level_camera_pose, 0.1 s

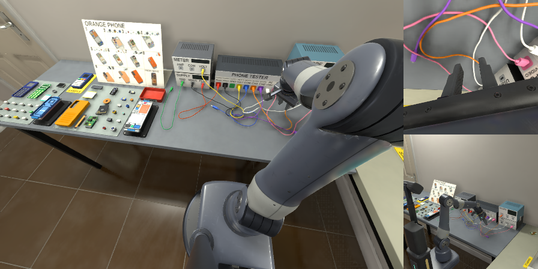R 383 453 453, 37 90 22, -51 0 86, 29. Base. Camera 1355, 0 84 54, 100 0 0
R596613363537590522449500586029 B500500500

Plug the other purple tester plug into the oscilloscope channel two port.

R600614354541590511474500596029
